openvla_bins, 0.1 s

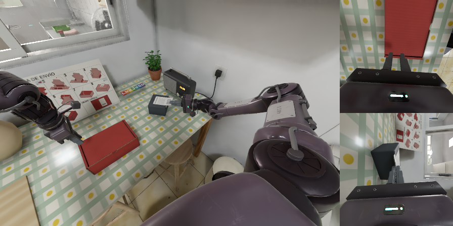R 12 -62 769, -94 -9 32, -16 -71 -68, 1. L -383 112 524, 11 63 77, 63 55 -54, 20. Base. Camera 591, 0 -70 -72

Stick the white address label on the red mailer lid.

132 122 120 128 128 128 0 128 128 128 128 128 128 47 128 128 128
